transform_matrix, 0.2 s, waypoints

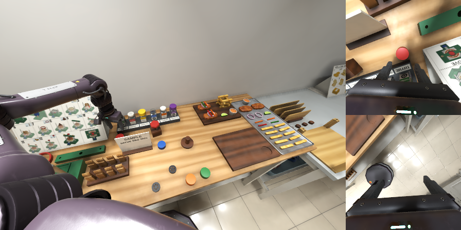R 362 -505 269, 0 0 -100, 0 -100 0, 110. L 422 489 90, -1 0 -100, -18 98 0, 62. Base. Head 20 44. Camera 131 29 620, 67 25 -70, 34 -94 0
right matrix: 1.000 0.000 -0.003 0.362 0.000 -1.000 0.001 -0.505 -0.003 -0.001 -1.000 0.269; gripper: 0.110
left matrix: -0.983 -0.182 -0.005 0.422 -0.182 0.983 0.001 0.489 0.005 0.002 -1.000 0.090; gripper: 0.062
base: 0.000 0.000 0.000
head: 0.352 0.775

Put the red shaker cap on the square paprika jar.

right matrix: 1.000 0.000 -0.003 0.362 0.000 -1.000 0.003 -0.505 -0.003 -0.003 -1.000 0.269
left matrix: -0.940 -0.342 -0.006 0.409 -0.342 0.940 -0.001 0.483 0.006 0.002 -1.000 0.060
